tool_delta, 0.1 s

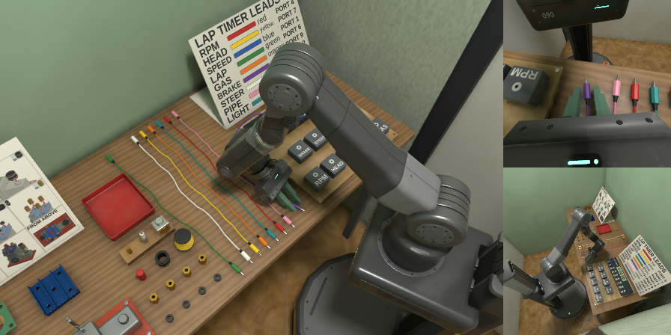R 130 1027 567, 63 67 -40, -53 0 -85, 20. Base. Camera 1042, 1 83 56, 100 -1 0

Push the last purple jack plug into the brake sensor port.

R500500500500500500480 B500500500
